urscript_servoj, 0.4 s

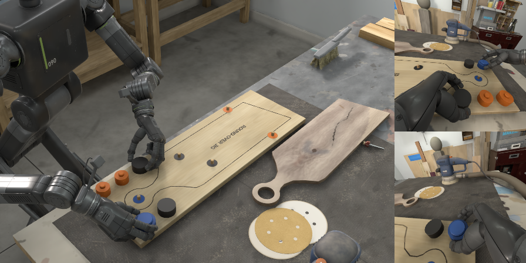R joints 25 48 -13 92 -121 51 -130, 576 -334 48, 30 64 -71, 91 -42 0, 58, tips 15 10 125, 24 83 126, 6 82 125, -10 40 66, -22 39 59. L joints 40 8 -54 103 24 -62 75, 452 -150 46, -6 -70 -71, -100 9 0, 51, tips 15 -13 125, 24 -79 125, 6 -79 125, -10 -40 66, -22 -39 60. Torso joints 321. Base. Camera 1036 -950 977, -34 69 -64, 89 45 0
servoj([0.4442, 0.8330, -0.2303, 1.6108, -2.1181, 0.8851, -2.2684]) # right
rq_move(101) # right
set_thumb([0.015, 0.010, 0.125]) # right
set_index([0.024, 0.083, 0.126]) # right
set_middle([0.006, 0.082, 0.125]) # right
set_ring([-0.010, 0.040, 0.066]) # right
set_little([-0.022, 0.039, 0.059]) # right
servoj([0.6901, 0.1453, -0.9366, 1.7943, 0.4213, -1.0876, 1.3101]) # left
rq_move(119) # left
set_thumb([0.015, -0.013, 0.125]) # left
set_index([0.024, -0.079, 0.125]) # left
set_middle([0.006, -0.079, 0.125]) # left
set_ring([-0.010, -0.040, 0.066]) # left
set_little([-0.022, -0.039, 0.060]) # left
set_torso([0.321])
set_base([0.000, 0.000, 0.0000])

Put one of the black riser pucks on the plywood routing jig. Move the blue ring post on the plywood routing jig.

servoj([0.4402, 0.8291, -0.2338, 1.6049, -2.1217, 0.8755, -2.2718]) # right
rq_move(159) # right
set_thumb([0.015, 0.016, 0.125]) # right
set_index([0.024, 0.076, 0.126]) # right
set_middle([0.006, 0.074, 0.125]) # right
set_ring([-0.010, 0.040, 0.067]) # right
set_little([-0.021, 0.039, 0.059]) # right
servoj([0.6827, 0.1475, -0.9385, 1.7913, 0.4162, -1.0785, 1.3084]) # left
rq_move(174) # left
set_thumb([0.015, -0.014, 0.125]) # left
set_index([0.024, -0.076, 0.124]) # left
set_middle([0.006, -0.071, 0.125]) # left
set_little([-0.021, -0.039, 0.060]) # left
